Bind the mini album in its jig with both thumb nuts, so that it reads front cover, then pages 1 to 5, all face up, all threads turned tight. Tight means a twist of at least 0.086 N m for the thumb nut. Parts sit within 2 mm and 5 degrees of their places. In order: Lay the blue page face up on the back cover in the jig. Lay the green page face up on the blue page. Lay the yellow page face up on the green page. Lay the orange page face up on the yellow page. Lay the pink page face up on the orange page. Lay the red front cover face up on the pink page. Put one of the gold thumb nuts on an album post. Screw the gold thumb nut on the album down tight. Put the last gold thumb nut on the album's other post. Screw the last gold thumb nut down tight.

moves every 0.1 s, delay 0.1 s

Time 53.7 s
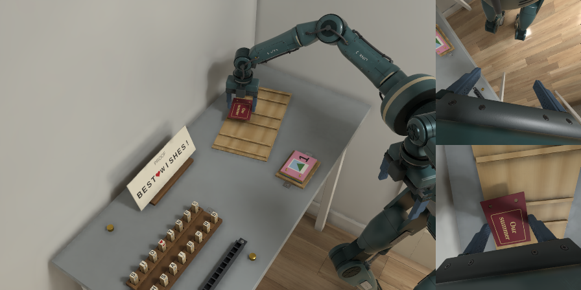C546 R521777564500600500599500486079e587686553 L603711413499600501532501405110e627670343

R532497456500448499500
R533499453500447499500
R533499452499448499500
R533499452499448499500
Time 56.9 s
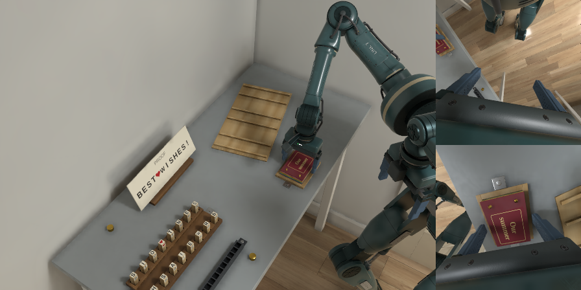C546 R565782500499600499417499555095e590678552 L603711413499600501532501405110e627671344

R500471500
R500458500
R500451500
R500456500
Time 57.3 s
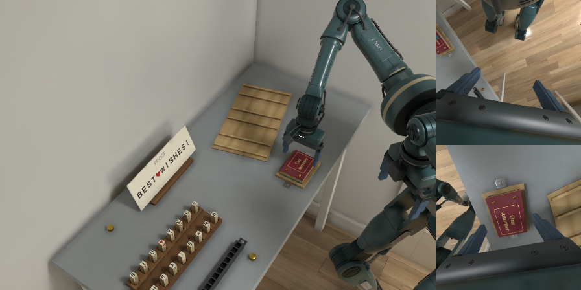C546 R565771500499600499417499555095e598674555 L603711413499600501532501405110e627671344

R500467500
R499482500
R499494500
hold
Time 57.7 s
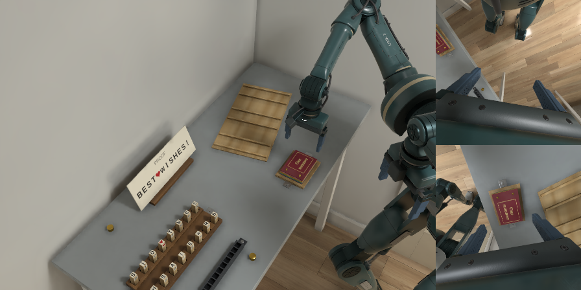C546 R565756500499600499417500555095e605671557 L604711413499600501532501405110e627671343

hold
B500501499
B501502496
B501505491
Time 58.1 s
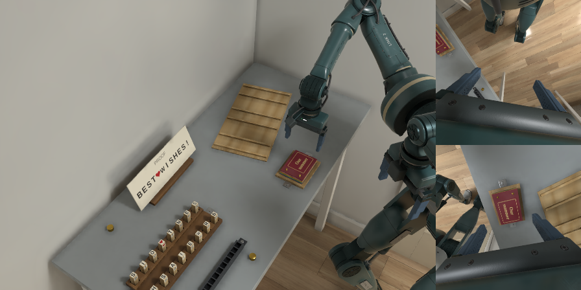C546 R565756500499600499417500555095e605670557 L603711413499600501532501405110e627671343

R500500500 B502508486
B503511481
B504513476
B504516471
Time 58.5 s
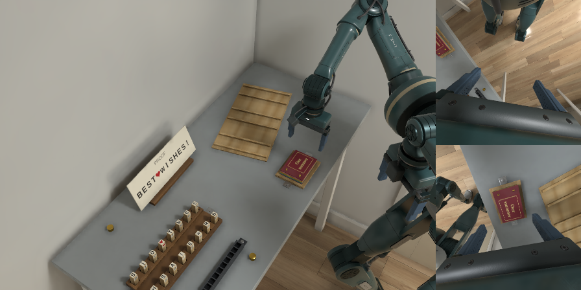C546 R568756501499600499419500559095e610670556 L602711412499600501527501404110e623670342

B504518467
B505521463
B506523459
B507525455
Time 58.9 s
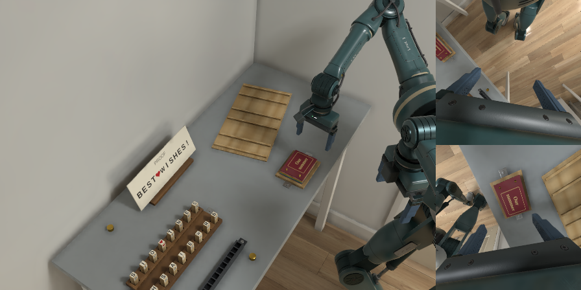C546 R575756503499600499426500567095e621670553 L599711411499600501517501401110e614670339

B508527451
B509529448
B509531444
B509532441
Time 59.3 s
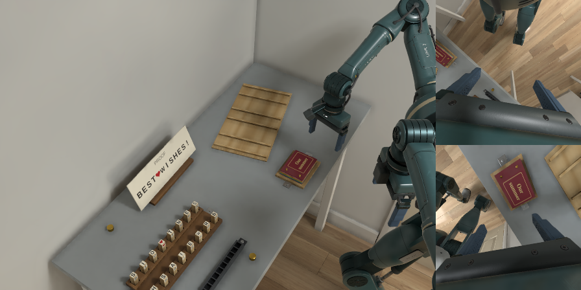C546 R584756503499600500437500577095e637671546 L594711409500600501502501400110e599670335

B510534439
B511536437
B511537434
B511537432
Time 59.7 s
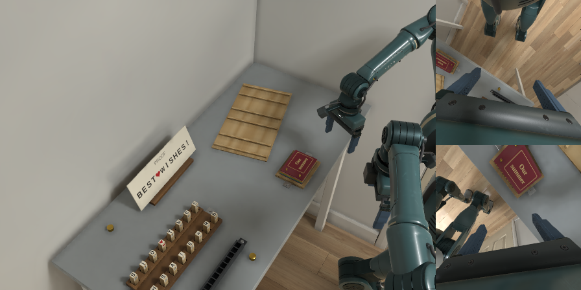C546 R595756502499600500452500588095e655671535 L588711407500600501484501401110e579670334

B512538431
B512539430
B512539429
B512539428
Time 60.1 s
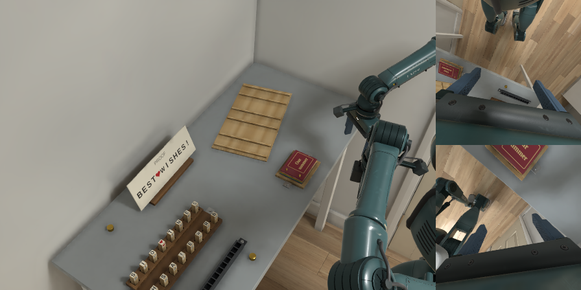C546 R608756498499600500472500596095e673671518 L581711407500600501463501407110e557670338

B512539428
B512540428
B512540429
B512539429
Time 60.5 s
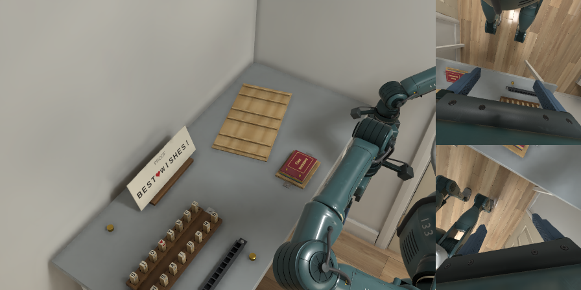C546 R620756492499600500493500600095e688671497 L574711409500600501444501417110e536671346

B512538431
B511537432
B511536434
B510535436
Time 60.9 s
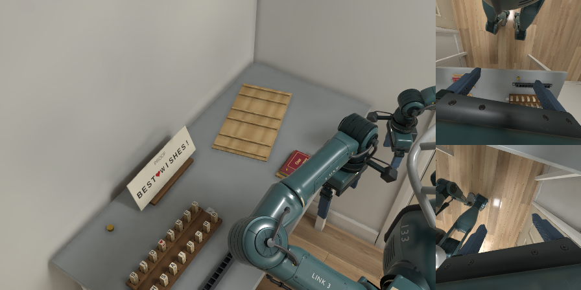C546 R630756484499600501514500599095e697671474 L568711411500600501428501430110e517671358

B510534439
B510532442
B509531444
B508529447
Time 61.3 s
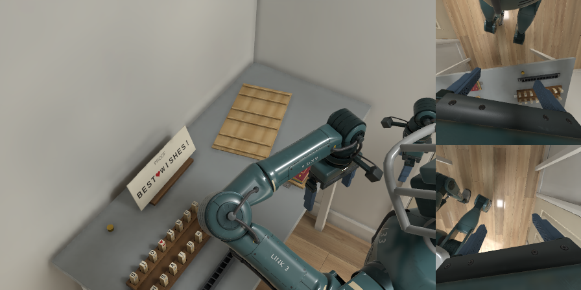C546 R636756475499600501531500595095e701671453 L562711415501600501417501444110e503671372

B507527451
B507525455
B507523459
B506521463
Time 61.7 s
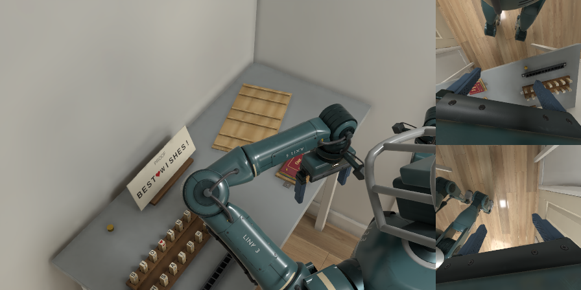C546 R641756467499600501545500589095e702671435 L559711418501600501410501457110e493671385

B505518467
B504516472
B503513476
B502511481
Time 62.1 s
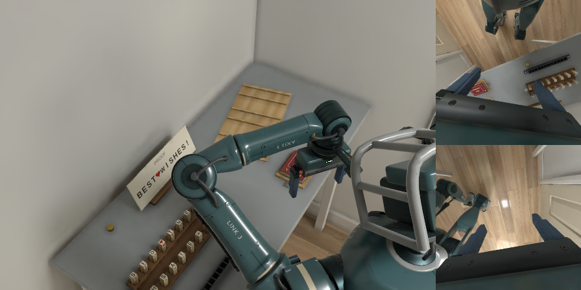C546 R643756461499600501553500585095e700670423 L557711421501600501406501466110e488671394

B502508486
B502505491
B501502495
hold
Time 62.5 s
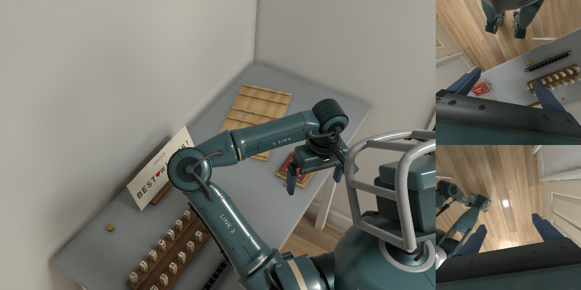C546 R644756459499600501556499583095e699670418 L556711422501600501405501469110e486671399

hold
hold
hold
L491517499500495500460
L481536497500489500460
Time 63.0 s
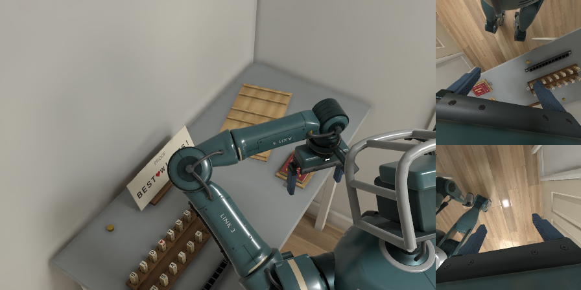C546 R644756459499600501556500583095e700670418 L556711422501600501405501470110e486671399

L473549495500484500460
L470553495500480500460e472523484
L470555495500478500460e473524482
L470556495500478500462e475527482
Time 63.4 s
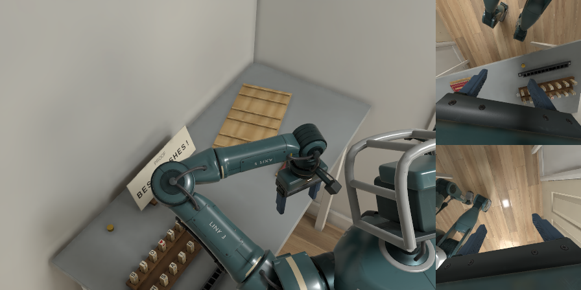C546 R644756459499600501556500583095e700670418 L546730421501600501414501449080e476679395

L470556495500479500500e477530482
L470555495500478500500e479530481
L471552495499478501500e482528482
L475548495499479501500e486526484
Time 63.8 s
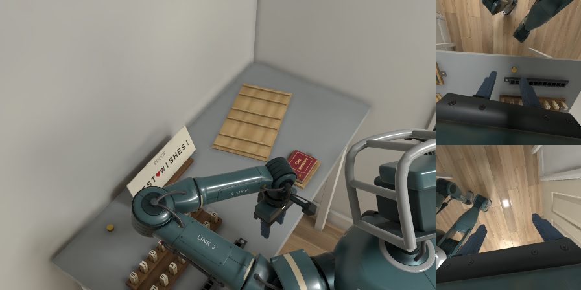C546 R644756459499600501556500583095e700670418 L533755419501600501435501424044e465692387

L482542497500484500500e492521489
L489535498501490500500e495518494
L494532499501495500500e498515500
L498529500e500515504
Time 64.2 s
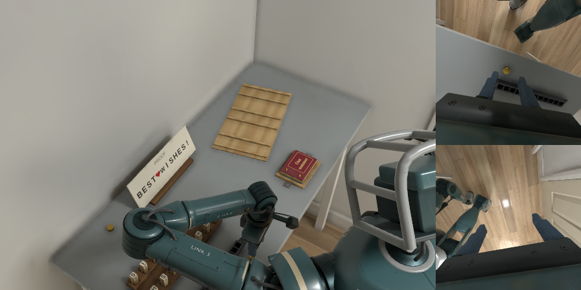C546 R644756459499600501556500583095e700671418 L525773418500600500456500410042e461702382

L500518500e501509504
L500506500
hold
hold
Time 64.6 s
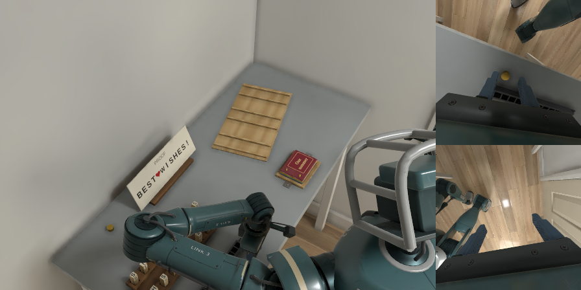C546 R644756459499600501556500583095e700670418 L524781417500600500457501410042e461706383

L498506504499494500500
L497512507499487500500
L498513505500485500500
L500510501500486500494
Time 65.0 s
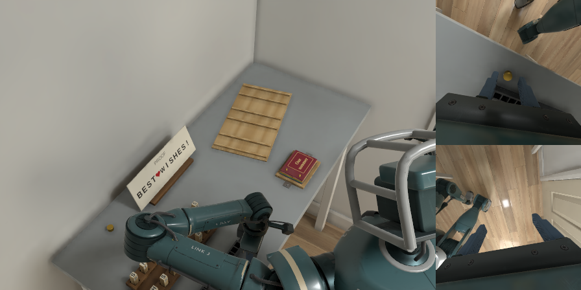C546 R644756459499600501556500583095e700670418 L523785419500600500468500405042e461707384

L501507500500491500500
L500505500
L500503500
hold
